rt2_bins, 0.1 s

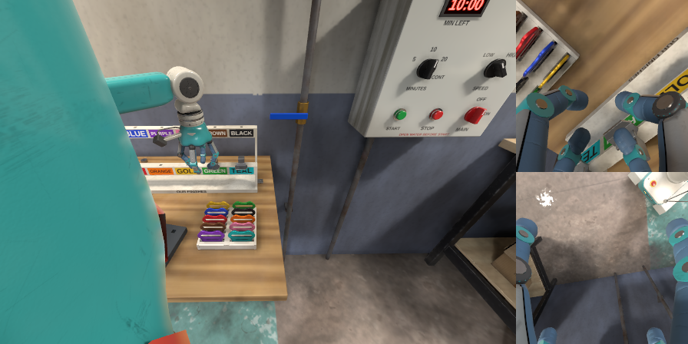R 537 -218 520, 0 0 -100, 0 100 0, 126, tips 0 -73 123, 72 0 123, 0 72 123, -72 0 123. L 260 548 155, 0 2 -100, -82 58 1, 35, tips 0 24 123, 25 0 123, 0 -24 123, -24 0 123. Base. Head 55 35. Camera 127 72 455, 47 67 -57, 82 -57 0

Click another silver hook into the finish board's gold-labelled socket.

0 128 128 128 128 128 128 0 128 128 128 128 128 128 128 128 128 128 128 128 111 122 124 127 128 123 184 128 128 128 128 128 128 128 128 128 128 128 128 128 128 128 128 128
